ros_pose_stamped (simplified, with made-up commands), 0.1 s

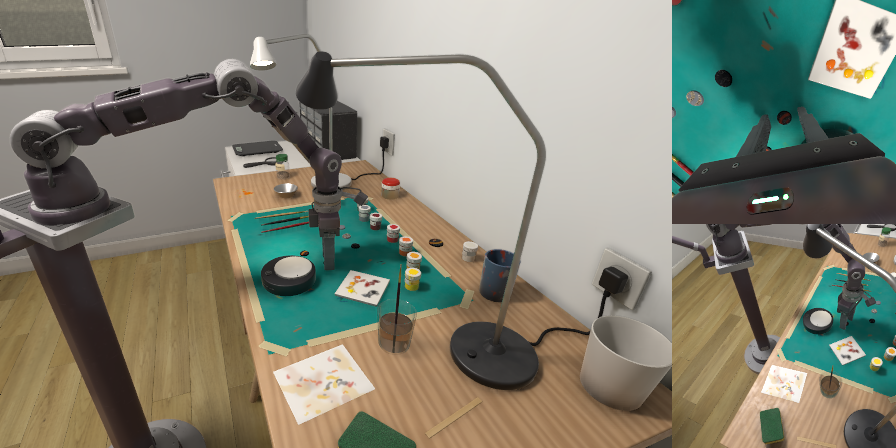R 447 379 12, 0 1 -100, 57 -82 -1, 48. Camera 872 -339 554, -43 77 -47, 87 49 0
pose: {position: {x: 0.4471, y: 0.3792, z: 0.0118}, orientation: {x: -0.954, y: -0.301, z: 0.000, w: 0.003}}
gripper: {position: 0.0479}

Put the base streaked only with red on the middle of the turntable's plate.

pose: {position: {x: 0.4471, y: 0.3793, z: 0.0121}, orientation: {x: -0.954, y: -0.301, z: 0.000, w: 0.002}}
gripper: {position: 0.0079}
